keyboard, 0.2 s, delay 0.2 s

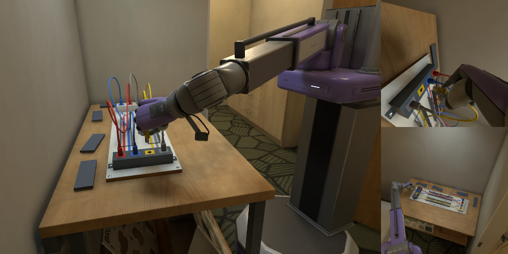R -112 249 636, -21 63 75, -96 0 -27, 0, tips 16 42 121, 16 64 123, 7 33 70, -8 28 65, -17 31 57. Base. Camera 349, 0 35 94, 100 0 0

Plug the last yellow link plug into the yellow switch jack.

> f7 w3 i2
